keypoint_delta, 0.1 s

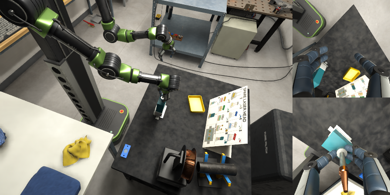R 145 869 587, 3 100 -3, 46 -4 -89, 17, tips 0 -18 144, 12 16 146, -12 17 146. L 183 801 915, 0 100 0, 92 0 39, 67, tips 0 43 145, 12 -42 146, -12 -42 146. Base. Camera 1054, 3 83 56, 100 -4 0

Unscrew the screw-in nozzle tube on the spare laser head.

R494499496507500483514500530t500519492i500484494m500486495 L500500500505500501497500498t500500500i500500500m500500500 B500500500
